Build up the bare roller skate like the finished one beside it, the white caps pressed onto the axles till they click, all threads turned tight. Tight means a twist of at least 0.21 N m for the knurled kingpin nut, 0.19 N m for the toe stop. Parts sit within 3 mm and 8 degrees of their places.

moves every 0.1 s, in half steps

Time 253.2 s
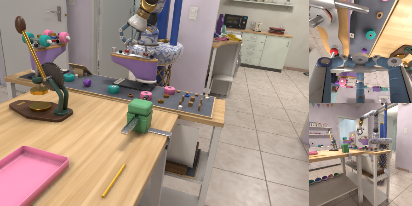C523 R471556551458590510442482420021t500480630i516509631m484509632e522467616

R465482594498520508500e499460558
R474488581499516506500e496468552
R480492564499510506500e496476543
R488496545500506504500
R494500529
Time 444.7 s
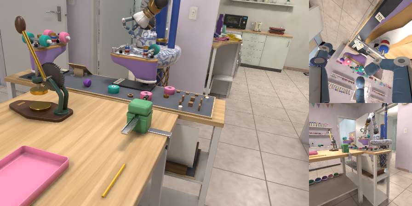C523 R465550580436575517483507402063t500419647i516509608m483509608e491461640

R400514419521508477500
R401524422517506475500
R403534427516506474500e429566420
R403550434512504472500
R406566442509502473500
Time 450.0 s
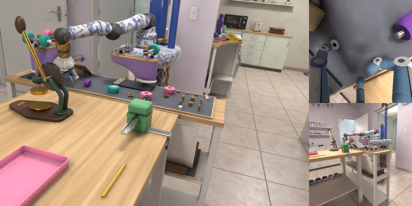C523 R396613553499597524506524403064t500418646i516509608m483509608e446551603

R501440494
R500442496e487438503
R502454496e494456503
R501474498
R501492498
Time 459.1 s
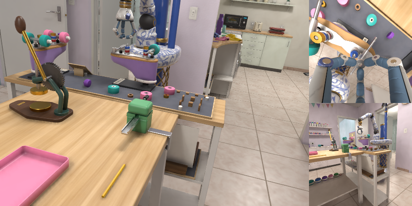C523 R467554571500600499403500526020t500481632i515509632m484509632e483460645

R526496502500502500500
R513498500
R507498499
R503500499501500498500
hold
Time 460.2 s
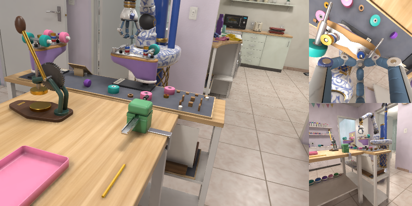C523 R471554571500600500404500527020t500481632i515508632m484508632e484460645

R499506502
R499508502502500501500
R497510501i495496497
R497510501502500501500
R499510502504500502500
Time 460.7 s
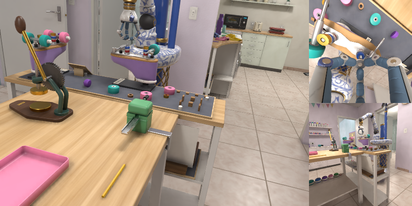C523 R471556571500600501404499527020t500481632i515508632m484508632e483460644

R499510502
R497510501502500501500
R497510501
R500510500
R500510500
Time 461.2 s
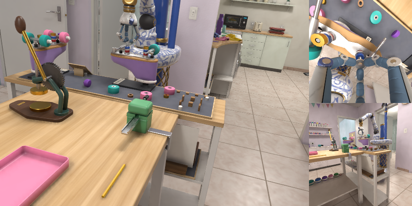C523 R470559572499600503404498527020t500481632i515508632m484508632e483461642

R500510500
R500508500
R500506500
R499506502
R499506502
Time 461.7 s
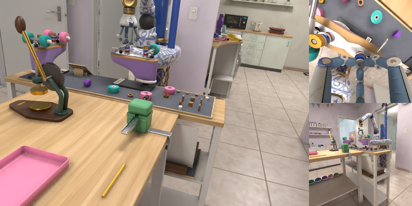C523 R470561572499600503404498526020t500481632i515508632m484508632e483461641

R500508500
R500510500
R500510500
R500510500
R500508500
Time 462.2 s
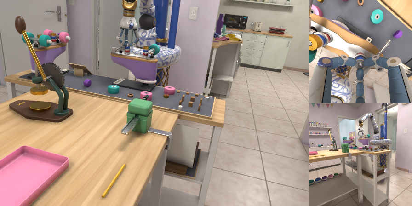C523 R470564572499600503404498526020t500481632i515508632m484508632e482462640

R500506500
R500504500
R500500500
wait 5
Ri497497498m504496497
Rt500502499i499499499m502498499
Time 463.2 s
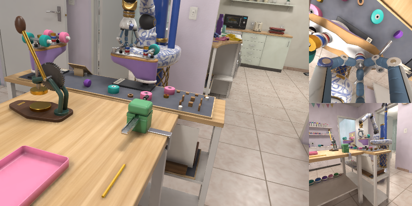C523 R470565572499600503404498526020t500480632i515508632m484508632e482462640

Rt500499500i501500500m499500500
Ri501501500m499501500
Rt500497500i502501500m498502500
Rt500497500i503502500m497502500
Rt500496500i505503500m495503500
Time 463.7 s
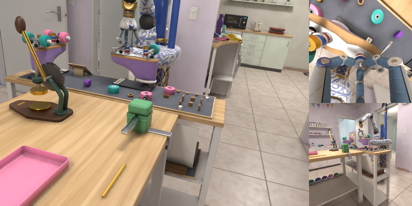C523 R470565572499600503404498526025t500478632i517509632m482509632e482462640

hold
Ri503503501m497502501
Rt500499501
R499498502
R500484500m500501500
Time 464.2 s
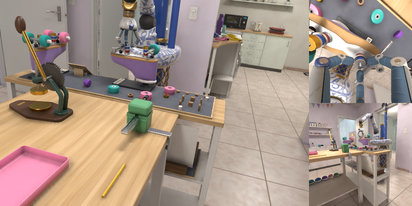C523 R470564572499600503404498526033t500475633i521512633m478512633e482462640

R503468499502498501500
R515458481503486499500
R532456456502470496500
R550472429503454495500
R563492413503444495500
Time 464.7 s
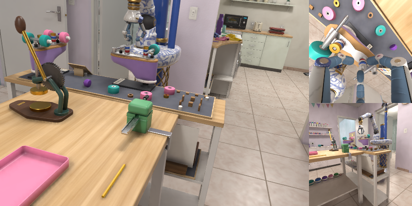C523 R479555560500600505400500499033t500475633i521513633m479512633e483464636

R567508411501438494500
R566518417499436493500
R560524427499434493500
R555528434498434495500
R551534445496436495500
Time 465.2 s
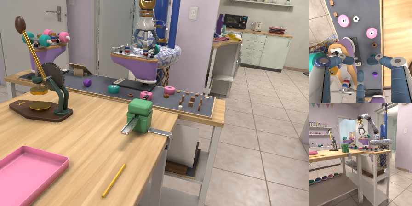C523 R496561539502600507419506441033t500475633i521513633m479512633e483478615

R549540458496436495500
R547546470496434495500
R544550480496436495500
R544550489496436495500
R544550493495436497500e498526481
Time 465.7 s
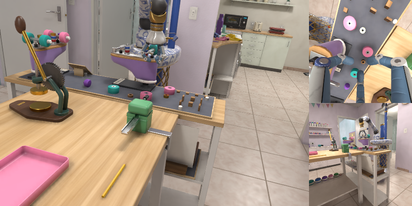C523 R509574533502600505470506405033t500475633i521513633m479512633e486489605

R542552497495436497500e498524483
R540550501495436497500
R542550506495436497500
R541552508496436500500
R537552510496438500500
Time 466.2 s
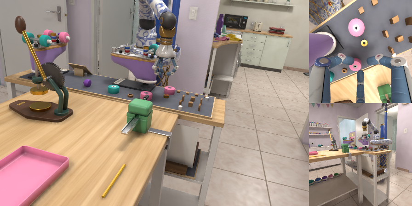C523 R520589533501600503532502405033t500475633i521513633m479512633e487495601

R533552510496444500500
R526550511496452500500
R520550510496460500500
R512542506497474501500
R505530503499486502500
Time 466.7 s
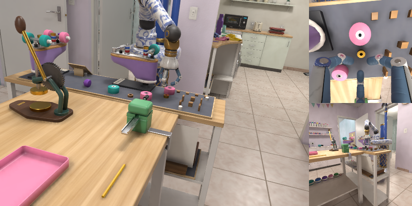C523 R526602536500600500564500424033t500475633i521513633m479512633e489500597

R500518500
R499510502
R500504500
R500502500
hold
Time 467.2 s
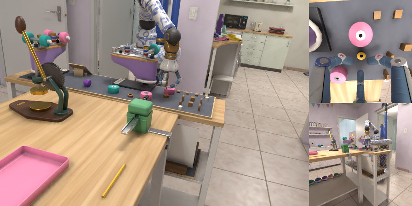C523 R526604536500600500565500424033t500475633i521513633m479512633e489502597

hold
hold
R503520499
R504540497
R504546497
R501540498
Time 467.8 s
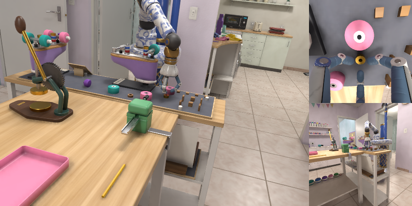C523 R527611535500600500565500424033t500475633i521513633m479512633e490506595

R500530500
R500520500
R500512500
R500506500
hold
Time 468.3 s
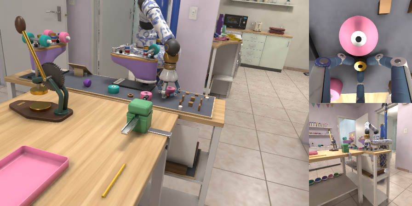C523 R527616535500600500565500424033t500475633i521513633m479512633e491510593

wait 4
Rt500506500i496497500m504498500
hold
Ri495497500m504498500
Rt500504500i495497500m504497500
Rt500498500i499500500m504497500
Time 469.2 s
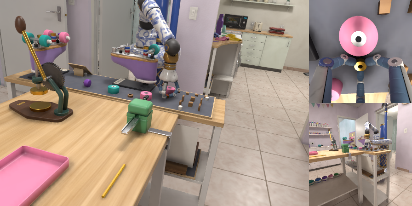C523 R527616535500600500565500424024t500481633i517510634m482510633e491509593

Rt500503497i493496496m506496496
R500500500500498500500t500508493i487493490m512493490
Rt500510494i487492490m512494491
Rt500509495i489493492m510495493
hold
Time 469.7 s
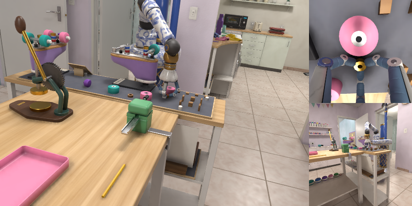C523 R527616535500600500566500425021t500480632i516509632m484509632e491510593

R499490502m510494493e492496503
R499474502
R497450501500494500500
R496428500500488500500
R492406503502482501500
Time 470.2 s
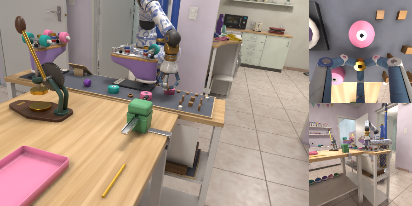C523 R526603535500600500571500429021t500480632i516509632m484509632e489504596

R486388509502476501500i488492491m511493492
R481378515502472501500t500510494i487491490m513492491
R473378522502466501500t500512493i485490488m514492489
R461384532502460501500m515491489e461440550
R448390540502456501500e453442557
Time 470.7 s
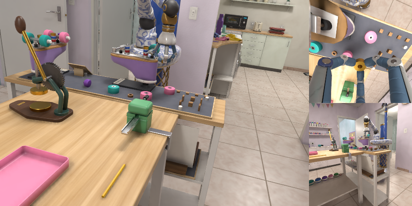C523 R518571542499600500589501455021t500480632i516509632m484509632e482486608

R430406547503452499500
R415424555503448499500
R401444561503446499500
R394460565503444499500
R395474563501444498500
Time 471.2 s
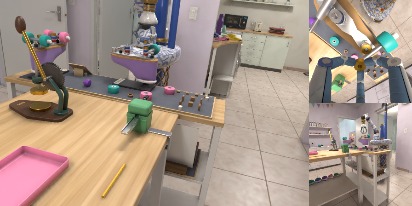C523 R493554558500600500600500505021t500480632i516509632m484509632e467472629

R401486561500450500500e452478576
R412494556502458501500
R426498547503468499500
R446500535500478500500
R463502524500488500500
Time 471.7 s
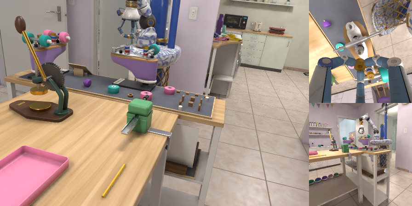C523 R473553570500600499593500536021t500480632i516509632m484509632e458467646

R477500513502494501500t500509495i489491492m510493493
R487500507502496501500t500508495i490492492m509493493
hold
hold
hold
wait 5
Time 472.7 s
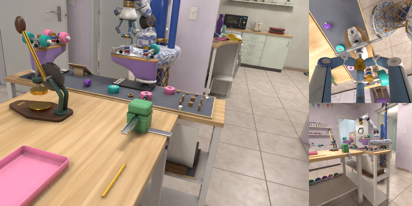C523 R470553572500600500592500538021t500480632i516509632m484509632e457467648

R499502502
R500506500
R500508500
R503510499
R503510499
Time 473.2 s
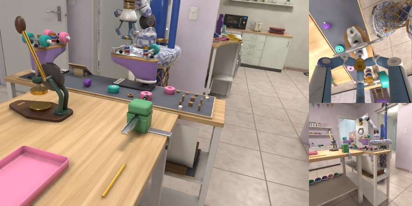C523 R471555572500600500592500538021t500480632i516509632m484509632e456467647

R500510500
R500510500i490491492m509492493
R502510501
R502510501498500499500
R502510501
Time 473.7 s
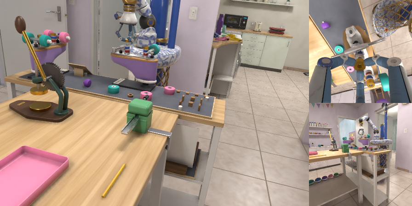C523 R471558572500600500592500538021t500480632i516508632m484508632e456468647

R500510500
R501508498
R500506500
R500506500
R500506500
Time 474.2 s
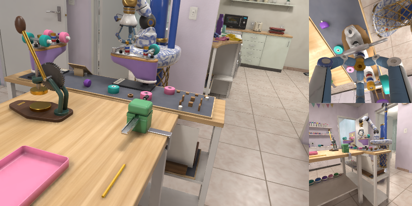C523 R471561572500600500592500538021t500480632i516508632m484508632e455468646

R500506500
R499506502
R499504502
R500504500
R500498500t500510495i490491492m510492492
Rt500509495i491491493m509492493
hold
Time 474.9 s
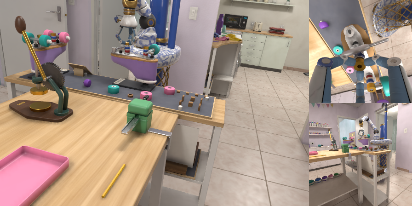C523 R471562572500600500592500538021t500480632i516508632m484508632e455469646

hold
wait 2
R498498499500546500500i490491492m509492492
R498500499500594500500
R498500499500610500500t500510495m510491492
R496498498501610498500t500509495m509492492
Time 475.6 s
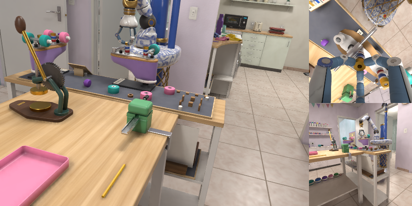C523 R471562571500600500599500483021t500480632i516508632m484508632e461466645

R496498498501612498500t500508496i491492493m508492493
R496498500502612501500m507492494
R497498501502610501500e522492498
R497498501500610500500t500509495
R496498503500612500500t500508495i492493493m507493494
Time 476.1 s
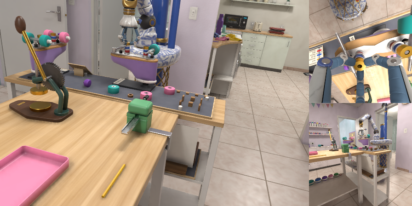C523 R471562571500600500534500406021t500480632i517508632m484508632e469463644

R496498503500612500500
R496498503500610500500
R496498503501610498500
R498498504501612498500
R498498504500612500500t500507496i491493494m505493495
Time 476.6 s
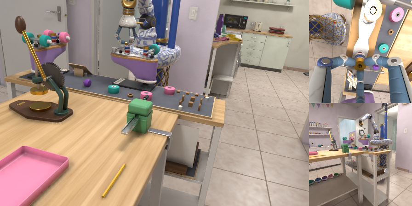C523 R470562571500600500434500425022t500480632i517507632m485508631e475462643

R499498502500610500500
R501498503500610500500
R501498503500610500500e511498501
R501498503500610500500
R501498503500610500500
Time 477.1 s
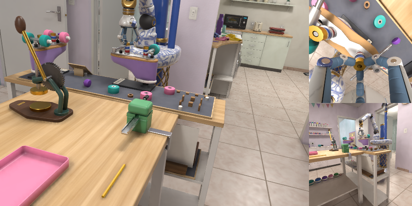C523 R470562572500600500402500521022t500479632i517507632m484508631e479461643

R502498501500610500500
R502498501501610498500
R502498501501610498500
R503498499502610501500
R503498499502604501500t500508496i492494494
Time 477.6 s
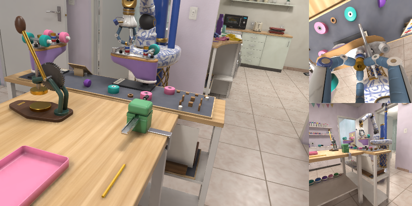C523 R471562572500600500471500596022t500479632i516507632m484508632e483461642

R503498499500564500500t500509495
R501498498
R501498498500502500500t500508496
hold
Rt500506497i494495496m504495497
Rt500502499i498498499m502498499
Rt500499500i501500500m499500500
Ri501501500m499501500
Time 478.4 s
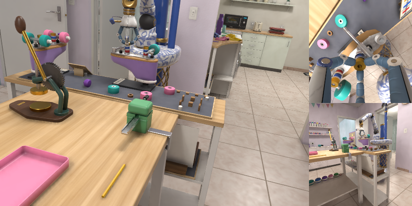C523 R471562572500600500499500600024t500479632i518509633m483509632e484461642

Rt500498500i501501500m498501500
R500500500i501500499
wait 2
R500500500500492500500
R498500499500454500500
R498498499500414500500e485502503
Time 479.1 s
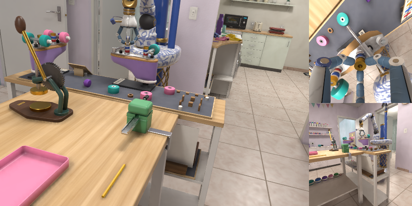C523 R471562572500600500484500599027t500477632i519509632m482510632e483461642

R498498499500396500500
R500498500500392500500i501501500m499501500
R500500500499392502500
R500500500498392499500
R500498500498392499500
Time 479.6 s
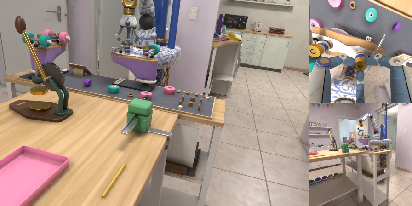C523 R471562572500600500407500537029t500477632i520510632m481510632e480461643

R500498500500392500500i500501500
R500500500500392500500
R500500500500392500500m500501500e480502503
R500498500499392502500
R500498500498392499500
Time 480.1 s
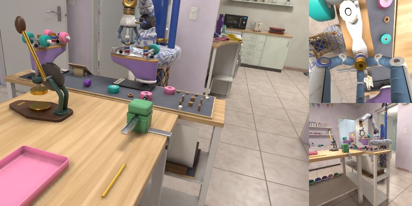C523 R471562572500600500421500438029t500477632i520511632m481511632e476462644

R500500500500394500500
R498500499500394500500
R500500500500392500500
R500500500500392500500e476506503
R500500500500392500500
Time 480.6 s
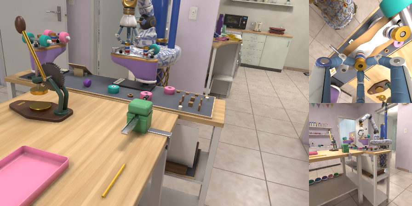C523 R471562572500600500513500401029t500477632i520511632m481511632e471463644

R500500500500392500500
R500500500500392500500
R500500500498392499500e469508504
R499500502498392499500
R499500502500392500500
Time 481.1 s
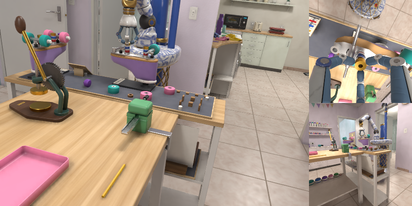C523 R471562572500600500592500462029t500477632i520511632m481511632e463465645

R500500500500394500500
R500500500500394500500e461518502
R499500502499392502500
R500500500498392499500
R502500501498392499500
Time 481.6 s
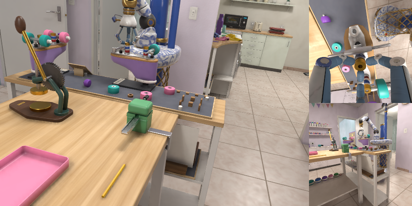C523 R471562572500600500580500560029t500477632i520511632m481512632e453470645

R500500500500400500500
R500500500500440500500
R500500500500480500500
hold
hold
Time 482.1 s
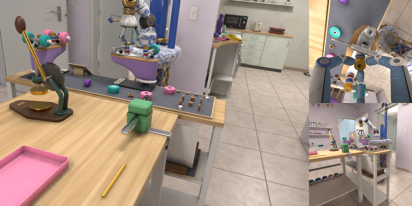C523 R471562572500600500542500591029t500477632i520511632m481512632e448473645

R500500500500506500500t500503500i498500500m502499500
R500500500500518500500t500505500i496498500m504497500
R500500500500554500500e517488502
R500500500500590500500t500499500i496498500m504497500
R500498500500604500500t500500499i499500500m502499499
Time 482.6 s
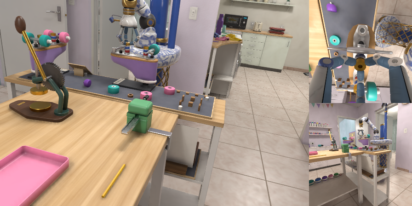C523 R471562572500600500574500567024t500480633i517509632m483510633e452471645

R500498500500606500500t500504498i495498497m505496496
R500500500500608500500t500508496i492496494m509493493
R500500500502608501500i490495493m510492492
R500498500503606499500t500507496i491495494
R500498500501606498500i492495495e525490499
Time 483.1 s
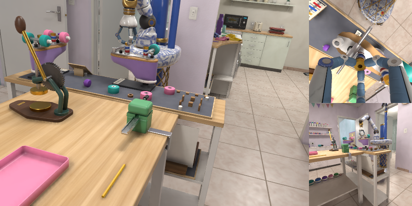C523 R471562572500600501596500471022t500481632i516509631m484511632e463465645

R500498500500606500500
R499498502500606500500m509492493
R499498502500608500500
R499498502500608500500
R499498502503606499500
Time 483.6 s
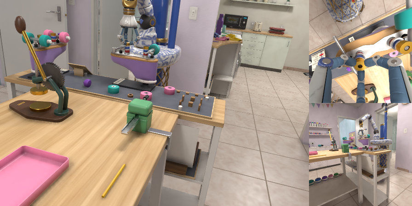C523 R471562572500600500523500403022t500481632i516509631m484511632e471463644

R499498502501606498500
R499498502500608500500
R500498500502608501500e512498499
R500498500500606500500m509491493
R501498503500606500500
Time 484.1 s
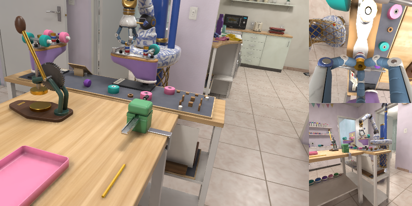C523 R471562571500600500429500430022t500481632i516509632m484511632e475462644

R502498501500608500500
R502498501501608498500
R502498501500606500500
R502498501500606500500
R502498501500608500500
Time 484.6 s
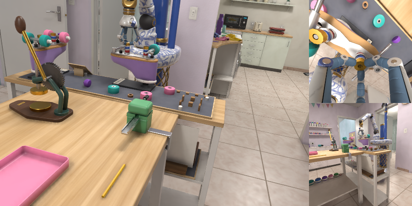C523 R471562572500600500403500526022t500481632i515509632m484510632e480461643

R502498501500608500500i492494494m508490493
R503498499500606500500
R503498499501606498500
R503498499501606498500e504500497
R503498499500600500500
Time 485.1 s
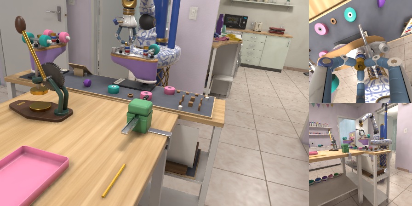C523 R471562572500600500472500596022t500481632i515509631m484510632e483461642

R501498498500562500500
hold
R501498498502502501500
hold
hold
